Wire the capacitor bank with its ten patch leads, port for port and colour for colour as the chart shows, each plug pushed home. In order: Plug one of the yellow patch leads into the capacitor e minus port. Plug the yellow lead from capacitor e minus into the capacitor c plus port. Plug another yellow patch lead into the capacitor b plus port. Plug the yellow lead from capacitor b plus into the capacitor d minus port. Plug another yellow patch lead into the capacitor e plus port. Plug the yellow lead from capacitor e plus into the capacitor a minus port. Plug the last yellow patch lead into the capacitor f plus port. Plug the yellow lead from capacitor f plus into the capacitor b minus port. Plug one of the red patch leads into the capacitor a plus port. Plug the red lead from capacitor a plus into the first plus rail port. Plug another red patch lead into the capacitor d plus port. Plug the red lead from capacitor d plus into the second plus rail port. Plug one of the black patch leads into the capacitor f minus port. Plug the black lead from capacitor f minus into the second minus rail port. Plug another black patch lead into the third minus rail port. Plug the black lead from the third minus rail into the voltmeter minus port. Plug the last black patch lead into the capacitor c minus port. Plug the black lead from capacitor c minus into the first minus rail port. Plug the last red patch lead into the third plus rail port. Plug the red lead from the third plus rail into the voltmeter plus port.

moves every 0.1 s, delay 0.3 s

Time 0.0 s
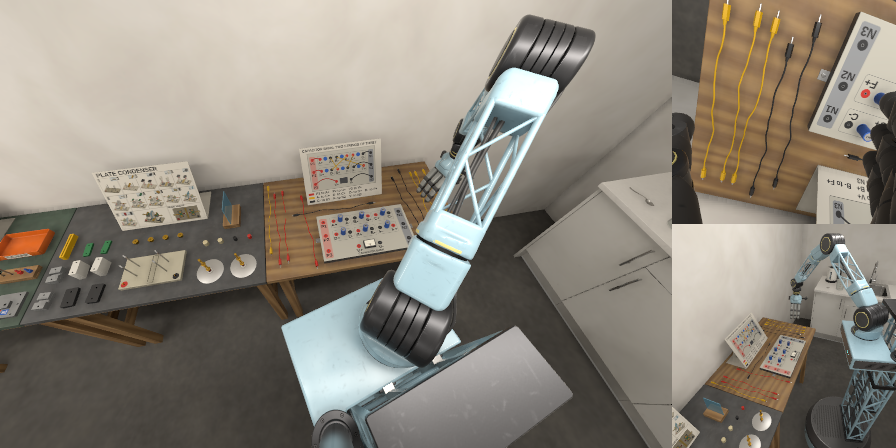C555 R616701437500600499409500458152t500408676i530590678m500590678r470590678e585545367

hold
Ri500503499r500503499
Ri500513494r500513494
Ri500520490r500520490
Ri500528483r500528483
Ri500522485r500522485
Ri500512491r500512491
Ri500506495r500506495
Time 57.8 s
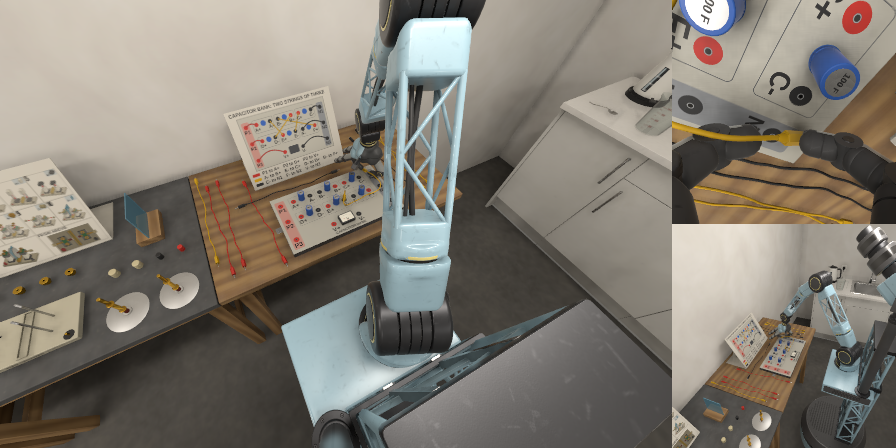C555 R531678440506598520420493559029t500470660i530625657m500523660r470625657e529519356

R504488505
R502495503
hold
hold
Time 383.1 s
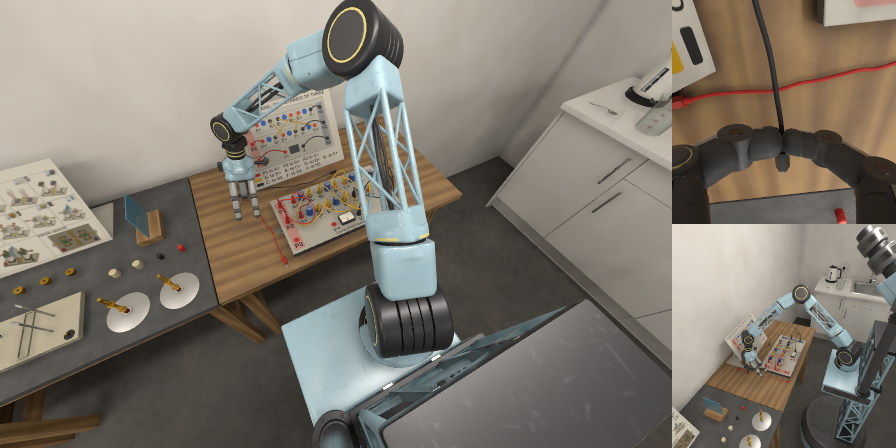C555 R414676406488599488532493405000t500487659i530625656m500507661r470626656e512544379

hold
R500499500i500500499
R501494501501501499500i500502498
R502486501501502498500i500504496
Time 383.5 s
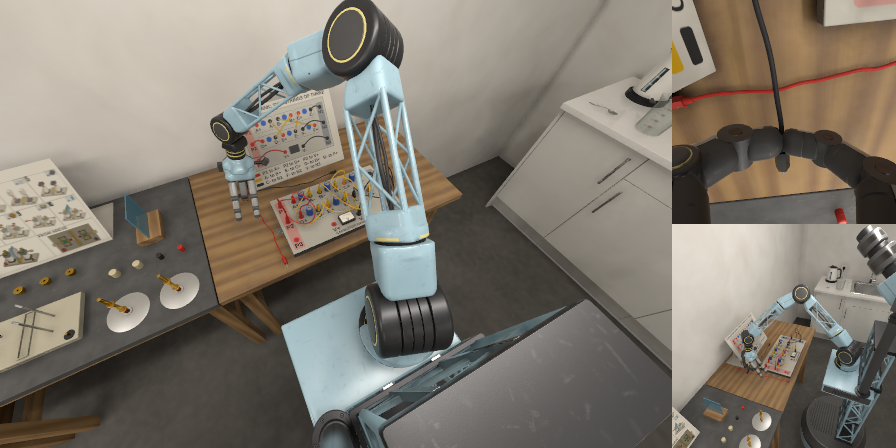C555 R414676406488599488532493405000t500487659i530626656m500507661r470626655e512544379

R503473501501504497500
R505461503502505496500
R509448504502507495500
R512439506502509494500
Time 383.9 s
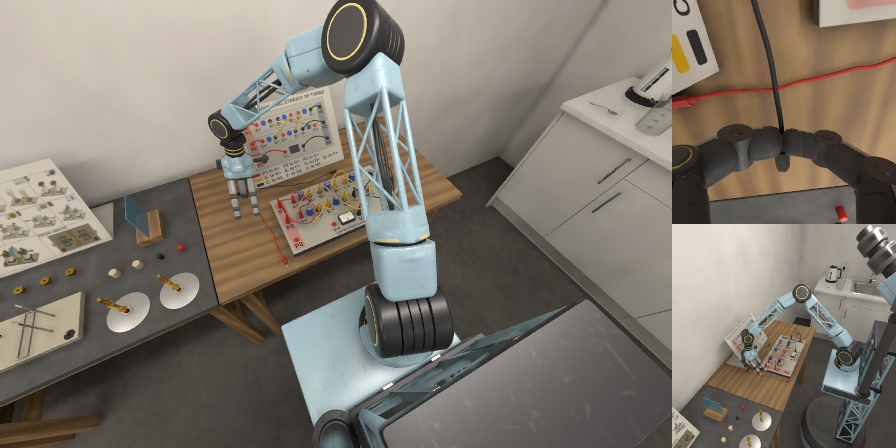C555 R415670406490599490529493404000t500487659i530625657m500507661r470626655e512540375

R516435510501510495500
R520435513501510496500
R526437517500510498500
R531439521500511500500
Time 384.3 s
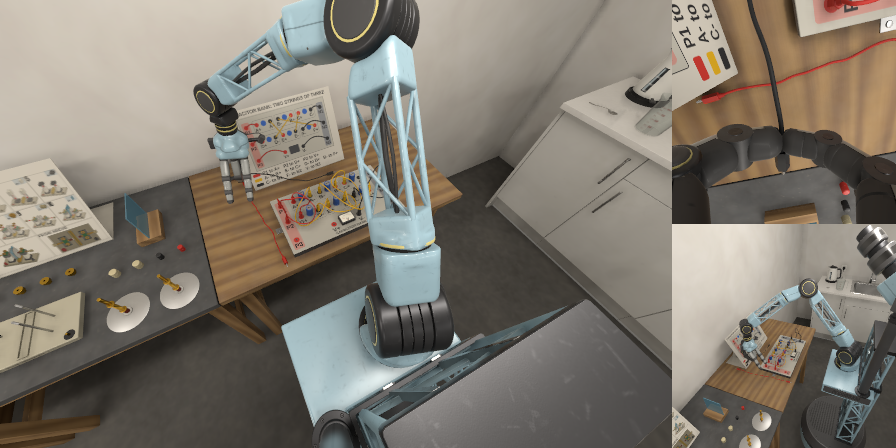C555 R419646409496600494516495402000t500487659i530626656m500507661r470626655e515528364

R534442523499511501500
R535444524499511502500
R535445525499510503500
R536445525500510503500
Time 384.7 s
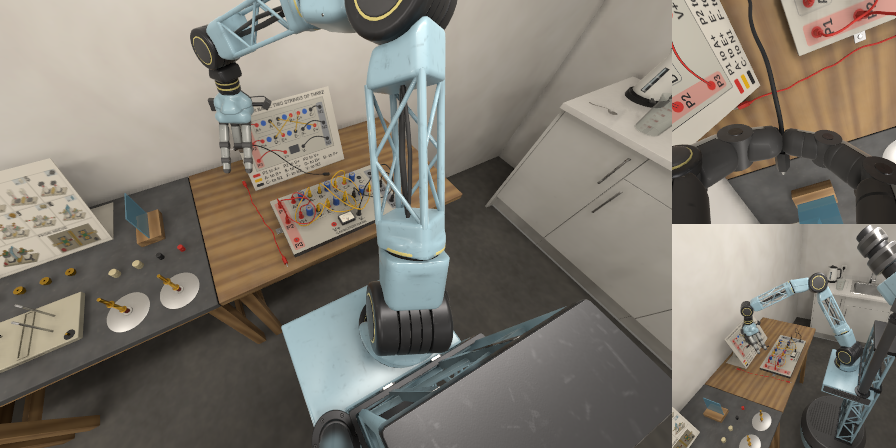C555 R429624416496600495503495400000t500487659i530626656m500507661r470626655e521520356

R538447525500511503500
R538450525500512502500
R540454526500513502500e516496492
R541458527500513502500
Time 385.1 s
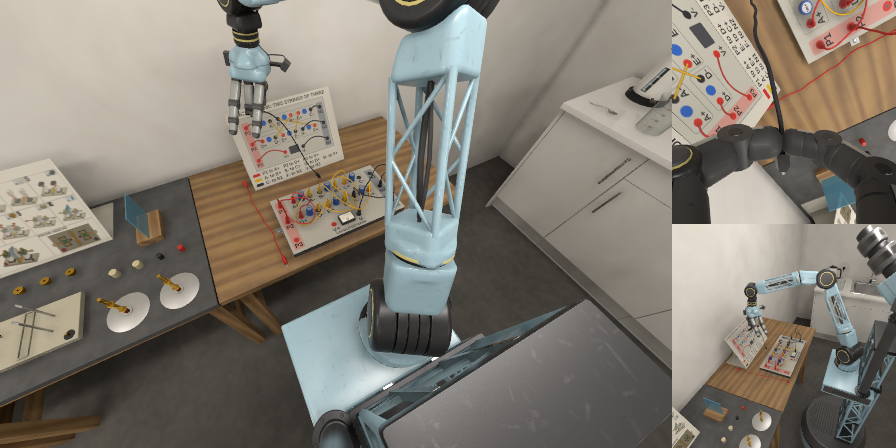C555 R444601426490599496488495401000t500487659i530626656m500507661r470626655e530514348

R543461527500513503500
R543464526501513502500
R545470526501513502500
R547474527501513502500
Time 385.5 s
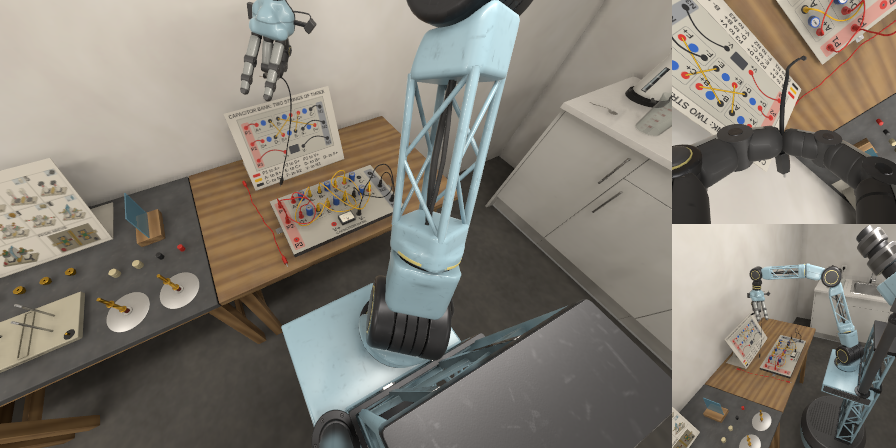C555 R461581437486599498470494405000t500487659i530626656m500507661r470626655e536511343

R549480528501513501500
R549485528501513501500
R549490526501512501500
R551494527501512500500
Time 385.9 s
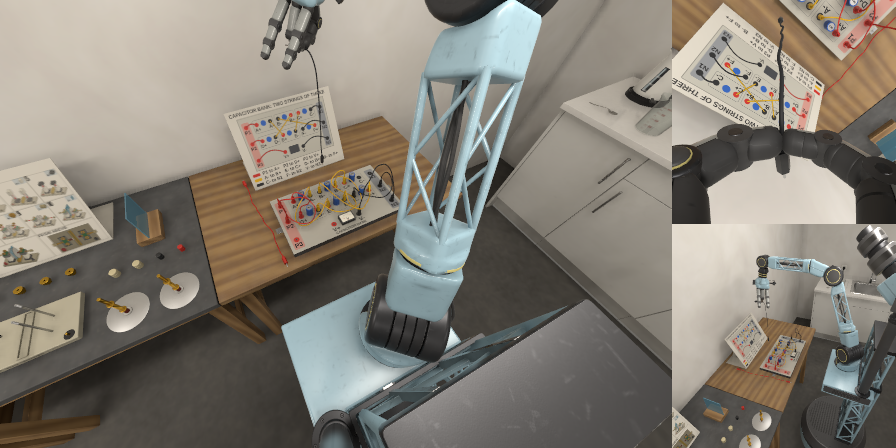C555 R480569448482598503453494412000t500487659i530626656m500507661r470626655e541510342

R551499526500512500500
R550503526500511500500
R549505525501510500500
R549505525501510500500
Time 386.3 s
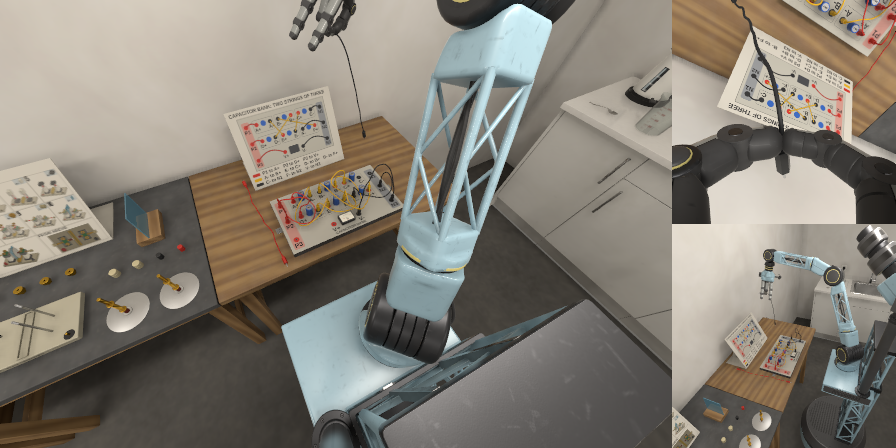C555 R501565459482598507438494422000t500487659i530626656m500507661r470626655e546512344

R547507525501510500500
R545510525501510500500
R542512523501510500500
R540512522501510500500
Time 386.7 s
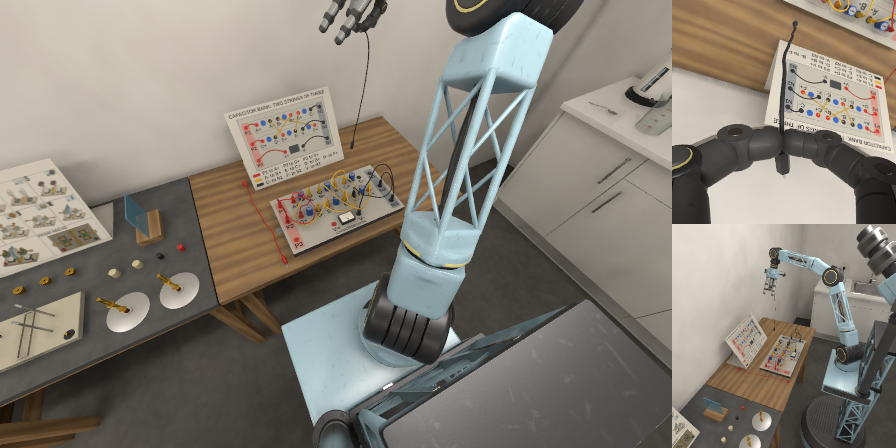C555 R522567470483598509427494432000t500487659i530626656m500507661r470626655e552516350

R537515521501509500500
R535517520501508500500
R531517519502508500500
R529518519502508500500e513513510
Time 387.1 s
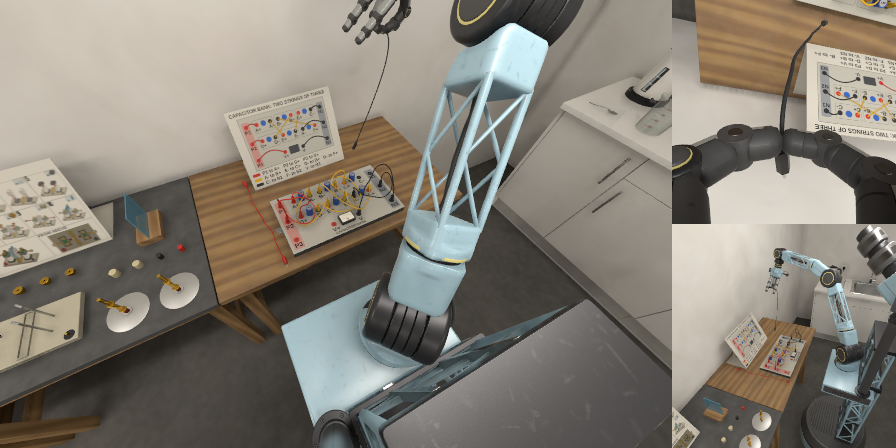C555 R539572479483598513418493443000t500487659i530626656m500507661r470626655e558522356

R527519518502508500500
R526521517502508501500
R524522516502508501500
R520525514502508500500
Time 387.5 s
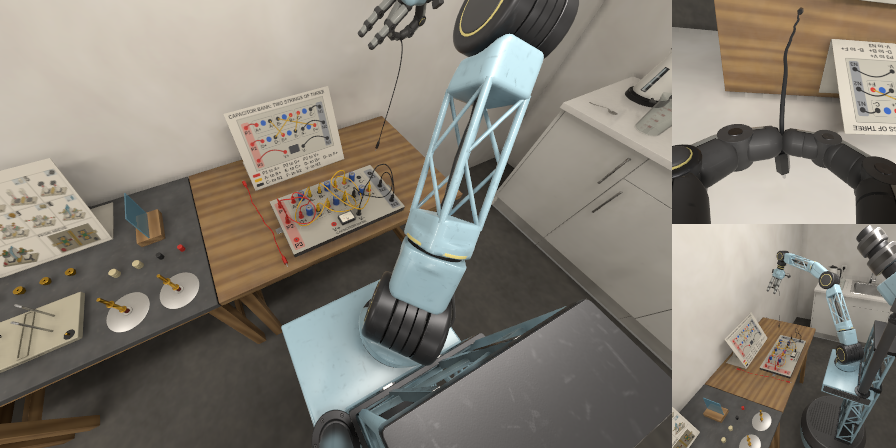C555 R552580487484597516412494453000t500487659i530626656m500507661r470626655e562528361

R514529512501508500500
R507533507501508500500
R500534503501508500500i500502498
R494533498501507500500
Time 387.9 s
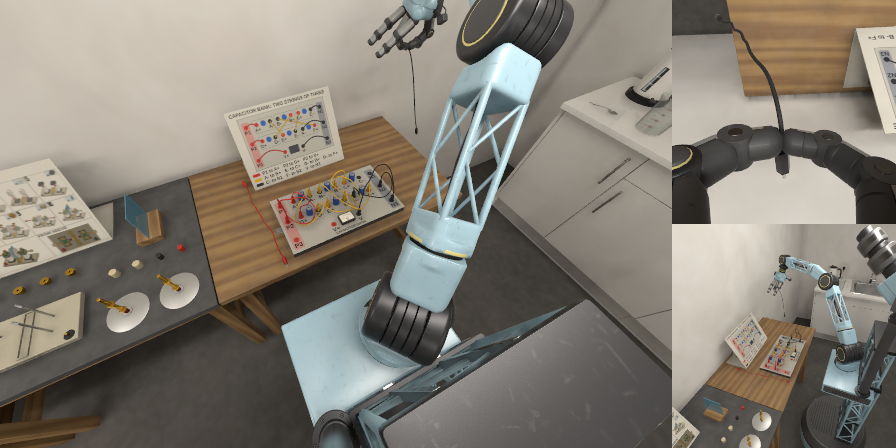C555 R562590494486597520407494463000t500487659i530626656m500507661r470626655e566533365

R492525494502506500500
R493517489502505500500
R490510479500505500500
R484510470497505500500
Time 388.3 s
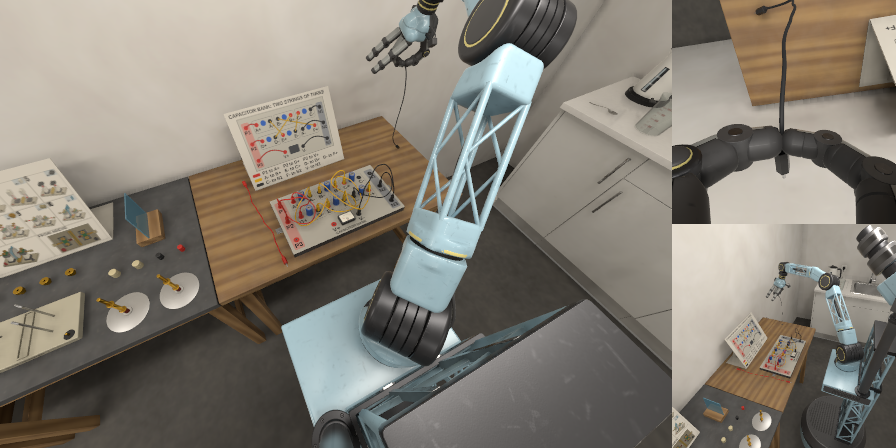C556 R561605494488597522404494474000t500487659i530626656m500507661r470626655e567532363

R476514461492506499500
R471520453485507498500
R468527450479508497500
R468533450475508497500
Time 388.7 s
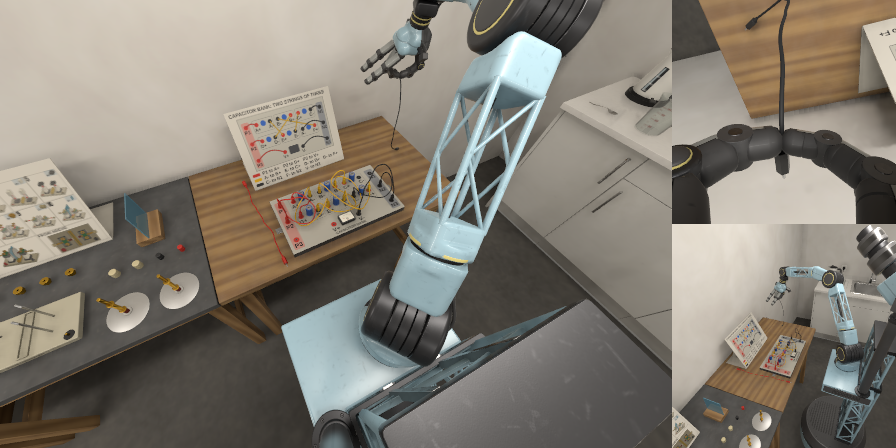C555 R555610483490598519402493483000t500487659i530626656m500507661r470626655e564524355

R468539451471508498500
R469543453468508498500
R471548458466507499500
R474552462465506499500
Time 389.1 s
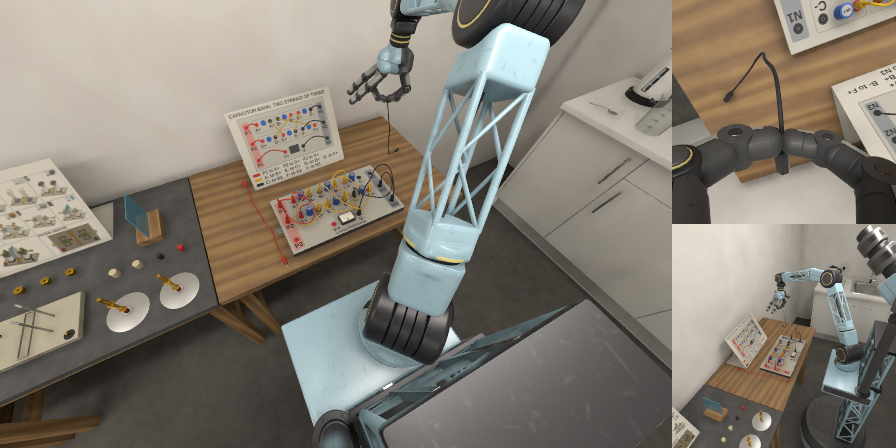C555 R543621464494600493400494494000t500487659i530626656m500507661r470626655e558522356

R480554469466505500500e488556553
R485554477468505501500e477559551
R489552484471504501500e469561547
R493548490475503501500e471562542
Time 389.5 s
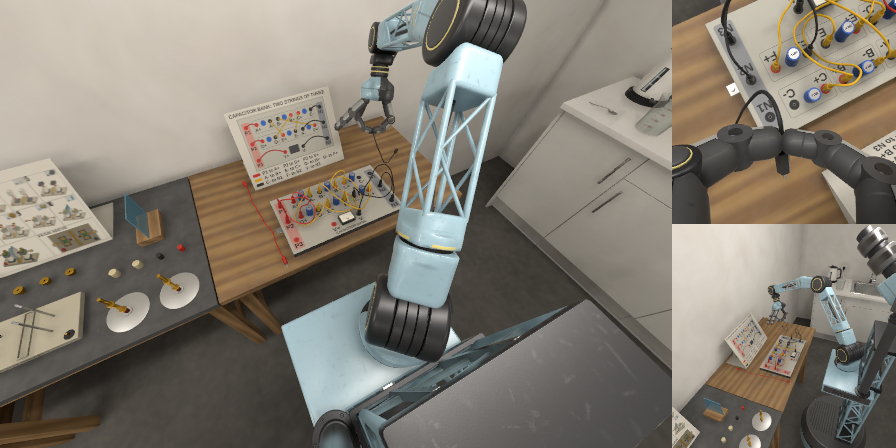C555 R532641446493586450400496507000t500487658i530626656m500507661r470626655e554535371

R497541494479502501500e482559534
R500531496484501500500
R501521498490500500500
hold
